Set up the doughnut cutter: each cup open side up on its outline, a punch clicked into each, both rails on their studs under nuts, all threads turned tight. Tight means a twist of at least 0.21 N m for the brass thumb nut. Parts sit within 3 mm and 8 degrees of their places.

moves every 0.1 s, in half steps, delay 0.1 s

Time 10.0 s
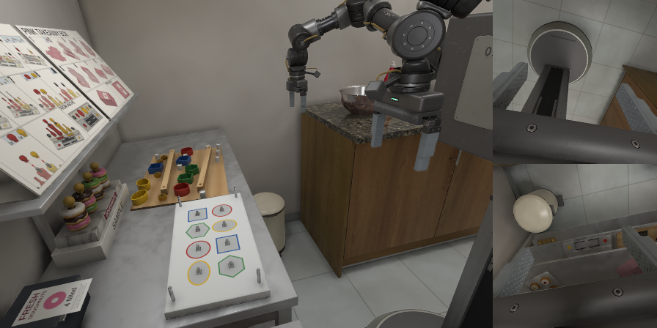C526 R551577541500600500523500403110e605484520 L570559370500600500478500597110e578454316

hold
R496500489
R489500473
R478500442
R467498415
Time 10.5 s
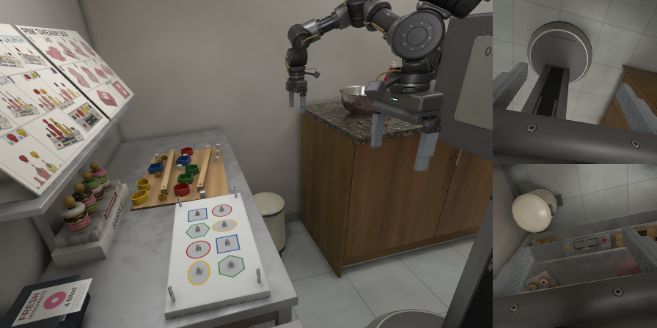C526 R549577538500600500523500403110e604484520 L570559370500600500478500597110e578455317

R459498393
R459498384e467502496
R463500380e458496491
R467502378e452500489
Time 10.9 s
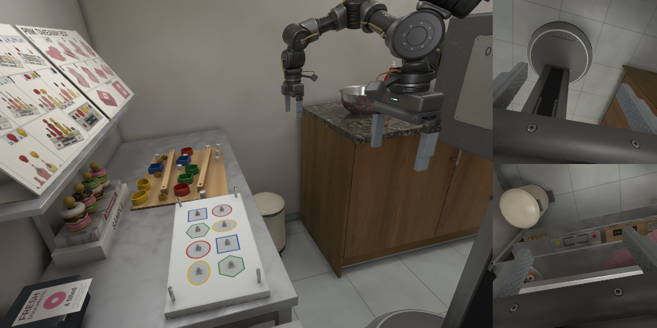C526 R542577518500600500523500403110e601486520 L570559370500600500478500597110e578454317

R469500375e445492482 L501500498
R471500373e437482473
R475498374e432474466
R476500373e427474460
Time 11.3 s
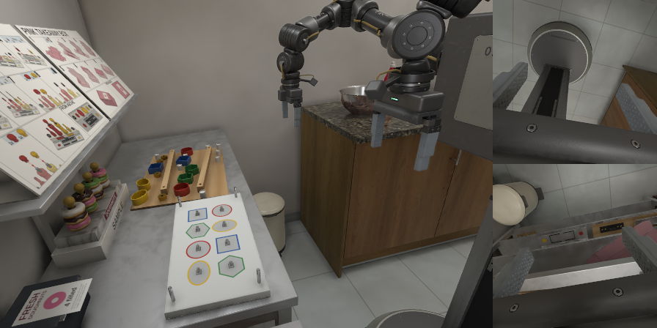C526 R536577495500600501523501403110e590484516 L570559370500600500478500597110e578454317

R481498374e425470453
R485500372e420472446
R487500372e419468435
R490500372e420466425
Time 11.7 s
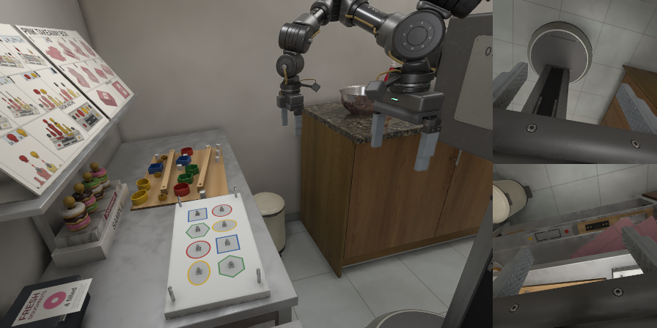C526 R533577471500600501522501403110e575478507 L570559370500600500478500597110e578454317

R494500370
R499498371
R502498376
R503500388e438490422
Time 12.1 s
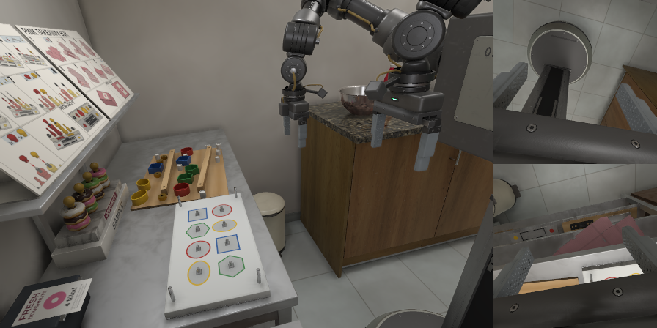C526 R532577447500600501522501403110e560471491 L570559370500600500478500597110e578455317

R502500413e451504443
R500500440e466512466
R499500467e480508483
hold
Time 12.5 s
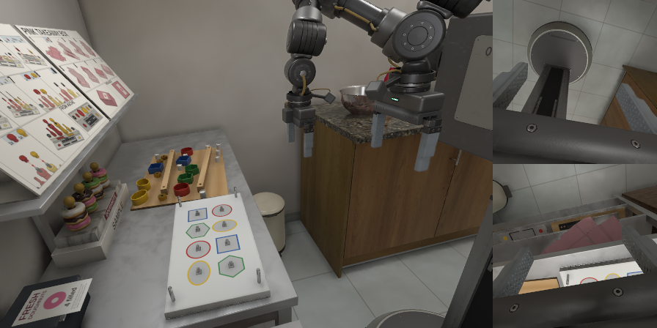C526 R533577431500600500523500403110e550470478 L570559370500600500478500597110e578454317

hold
hold
R501498498 L500498500
R501490498e502492501 L500490500e500492500
R500476500e500478500 L500478500e500478500
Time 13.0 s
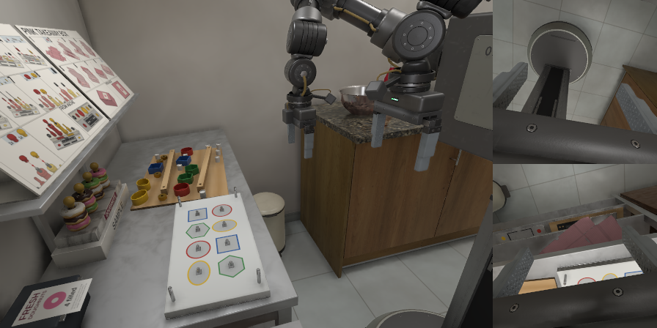C526 R533577430500600500523500403110e549471477 L570559370500600500478500597110e578454317

R500460500e502462501 L500460500e500462500
R500448500e504450501 L501448498e503450497
R501442498e504446501 L501442498e505446497
R501444498e504448501 L501446498e504448498
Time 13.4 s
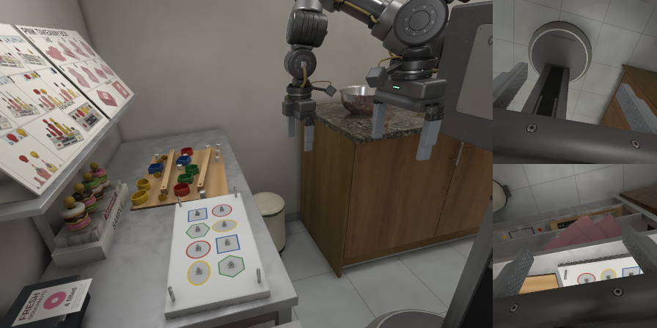C526 R533570430500600500523500403110e549465478 L570552370500600500478500597110e578448316

R500450500e502452501 L500452500e500452500
R500452500e500452500 L500452500e500454500
R500454500e500452500 L500454500e500454500
R500458500e498456499 L500456500e499456502
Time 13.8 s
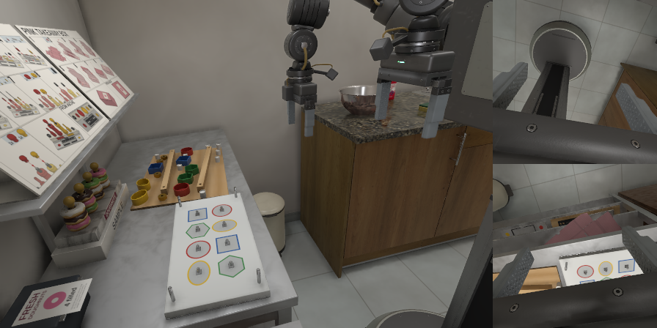C526 R533560430500600500523500403110e550455478 L570542370500600500478500597110e579438316

R500456500e500454500 L500456500e499456502
R500456500e500456500 L500456500e499456502
R501458498e500458500 L501458498e499458502
R500466500e494462500 L501466498e495460503
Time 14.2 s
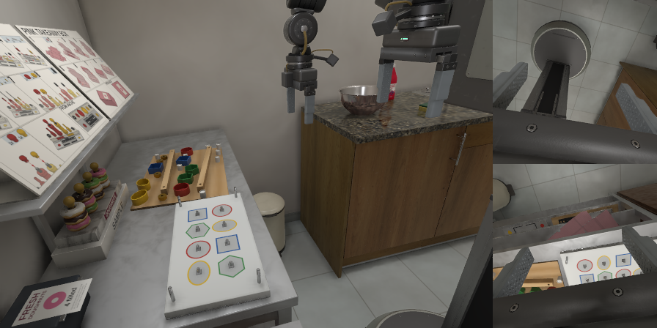C526 R533552430500600500523500403110e550446478 L570533370500600500478500597110e579430316

R500480500e493474499 L500480500e493474505
R500492500
hold
hold
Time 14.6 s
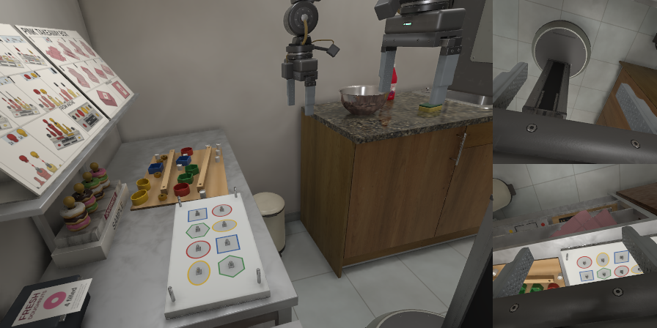C526 R533547430500600500523500403110e549441477 L570529370500600500478500597110e578425317

hold
hold
B500500499
B500500492
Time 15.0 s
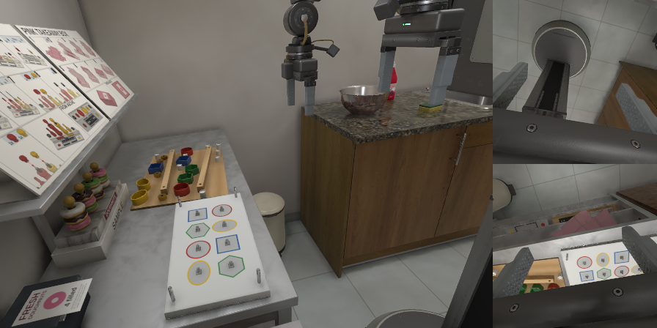C526 R533547430500600500523500403110e549441477 L570529370500600500478500597110e578425317

B500500480
R500500503 B500500466
L502498504 B500500454
R503500505 B500500443
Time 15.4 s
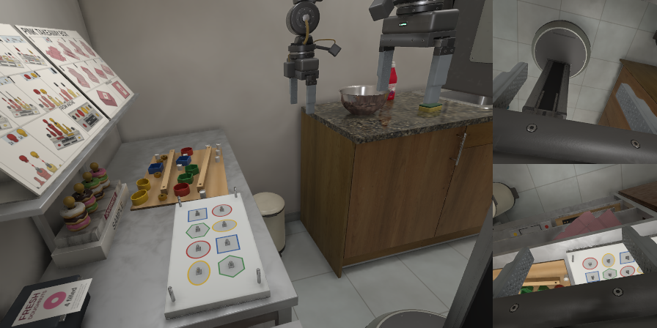C526 R535547435500600500518500402110e554441482 L569529374500600500482500598110e575425320

B500500435
L502500501 B500500428
B500500423
R502498501 B500500421
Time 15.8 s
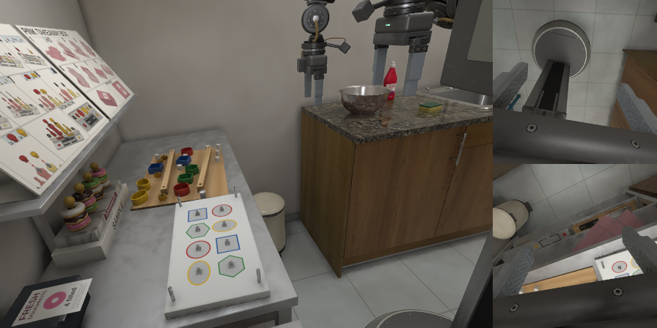C526 R549547455500600500500500400110e576441498 L571529389500600500500500600110e567425334

B500500419
B500500419
B500500423
R501500498 B500500430
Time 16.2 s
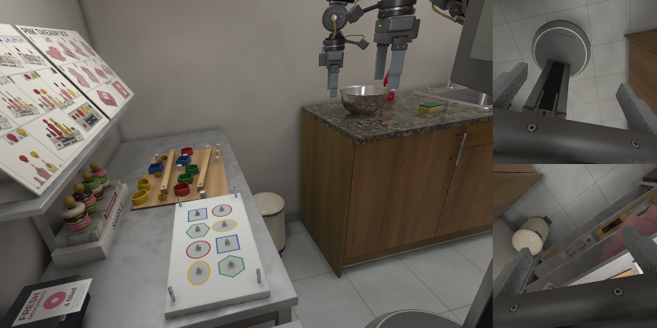C526 R570547476500600500477500403110e606441511 L577529406500600500523500597110e560425354

B500500437
B500500448
B500500458
R497498497 B500500470
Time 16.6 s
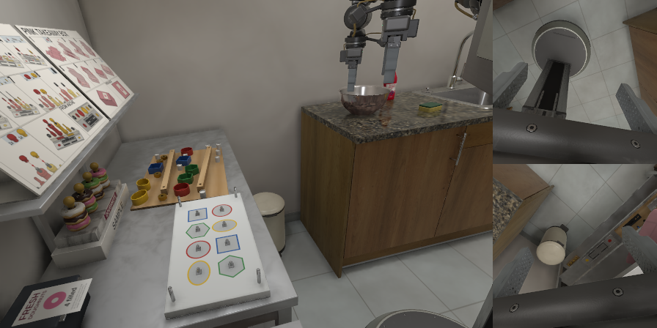C526 R591547489500600500459500409110e632441517 L584529419500600500541500591110e558425371

B500500483
R495500496 L497500497
R495500496
hold
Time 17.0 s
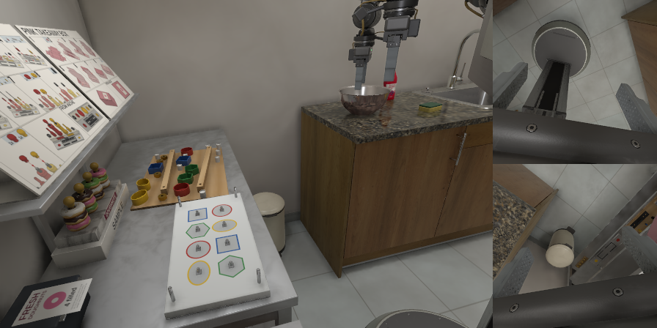C526 R598547492500600500454500411110e641441517 L587529423500600500546500589110e558425376

hold
hold
hold
B502500499
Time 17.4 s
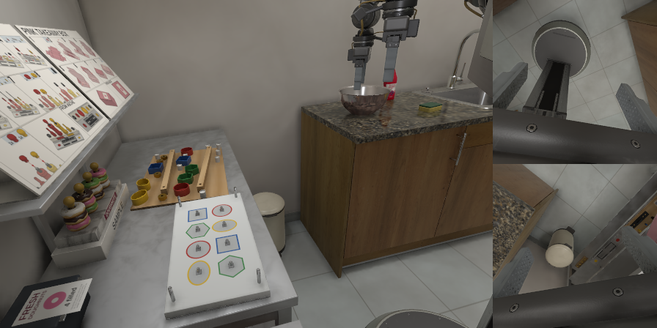C526 R597547491500600500454500411110e640441517 L586529422500600500546500589110e558425376

B510500495
B522500489
B535499483
B546499478
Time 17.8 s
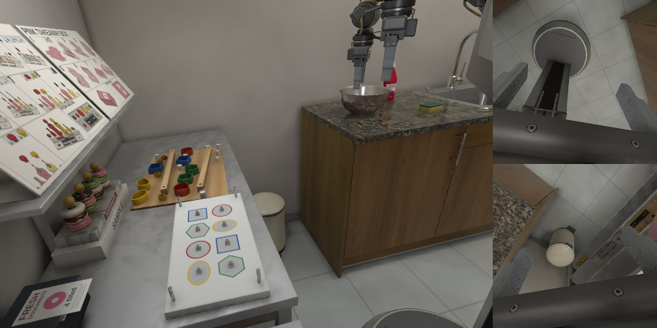C526 R596547493500600500453500412110e638441519 L585529424499600500547500588110e555425379

B554499474
B561498471
B567498467
R503500500 B568498468
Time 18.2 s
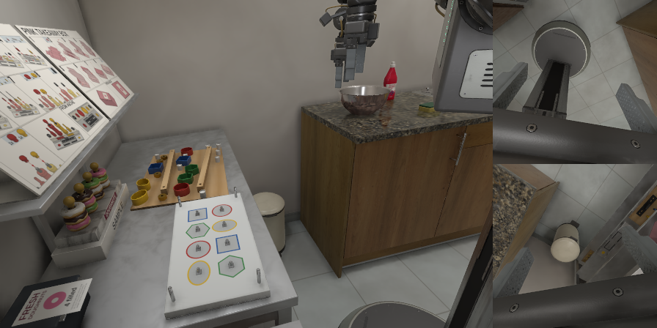C526 R585547508500600500447500415110e630441530 L569529440500600500553500585110e537425396

B568498469
B564498469
B560498472
B553499475
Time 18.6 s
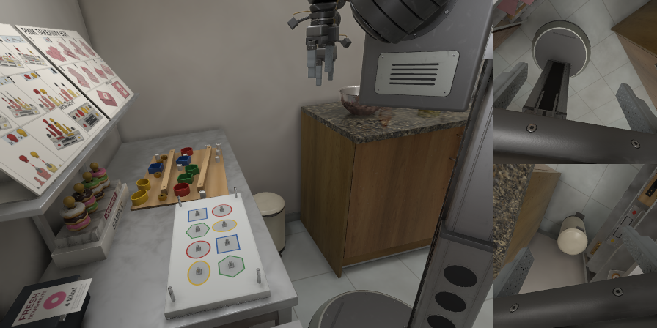C526 R574547527500600500439500421110e621441545 L551529461500600500561500579110e515425420

B543499480
B531499485
R502496494 B519500490
B508500498
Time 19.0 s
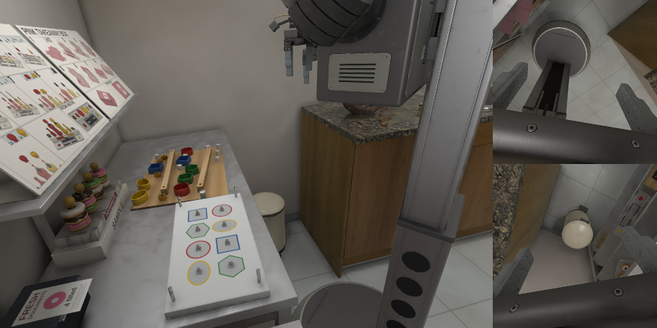C526 R567548541500600500434500425110e616441555 L540529476500600500566500575110e502425437

B501500505
B499500512
B500500520
B500500528
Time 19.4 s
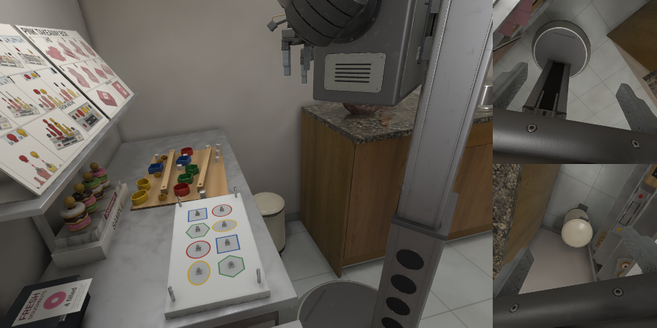C526 R565547541500600500435500424110e613441557 L539529476500600500565500576110e501425438

L493502502 B500500536
R494500500 B500500544
B500500551
B500500557
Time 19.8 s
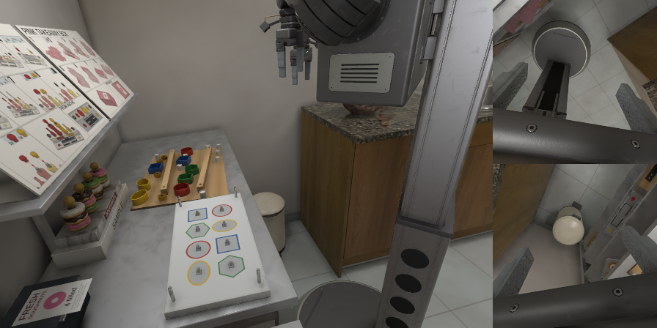C526 R552547539500600500443500418110e599441558 L533529472500600500557500582110e499425429

B500500562
B500500569
B500500573
R498500499 L498500499 B500500578
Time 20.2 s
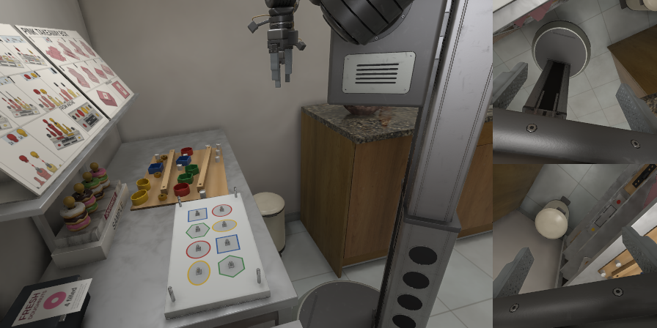C526 R531547530500600500458500409110e573441558 L524529460500600500542500591110e497425413

B500500581
B500500583
B500500586
R501500498 B500500589
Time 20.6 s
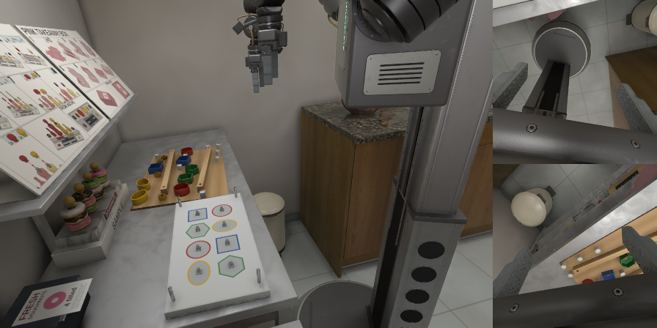C526 R506547514500600500480500402110e541441550 L515529445500600500520500598110e500425392

B500500590
R498500499 B500500588
B500500587
B500500587
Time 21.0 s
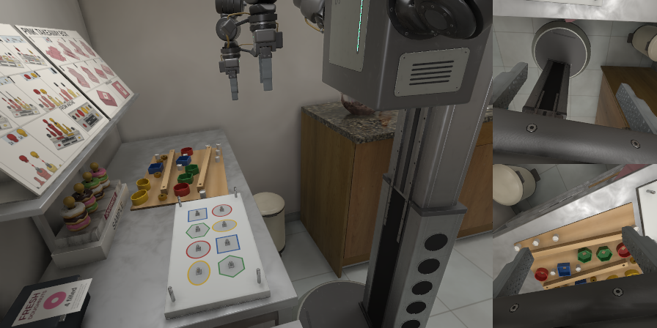C526 R484547490500600500505500400110e508441534 L510529425500600500495500600110e508425371

B500500583
B500500580
B500500576
B500500572
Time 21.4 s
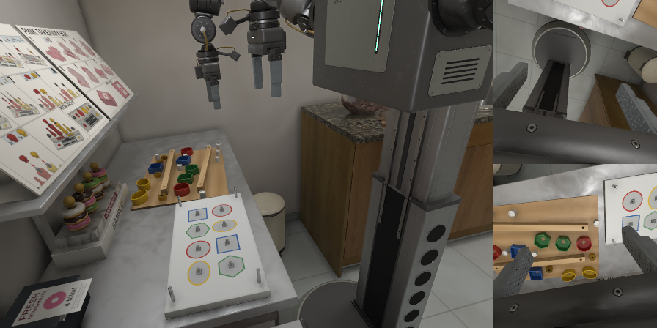C526 R468547463500600500529500404110e481441511 L510529406500600500471500596110e521425353

B500500568
B500500561
R502500501 B500500556
B500500550
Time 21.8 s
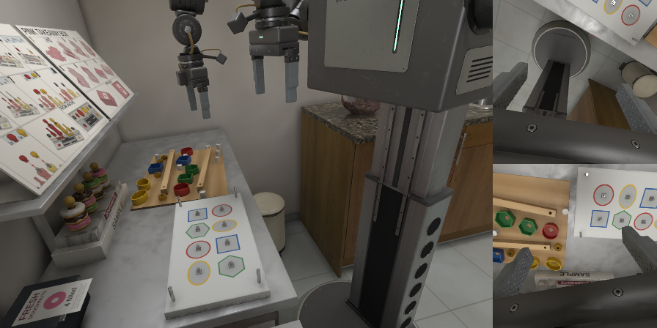C526 R461547438500600500547500412110e465441488 L513529391500600500453500588110e535425341

B500500542
R500500503 B500500535
B500500527
R500500503 B500500519
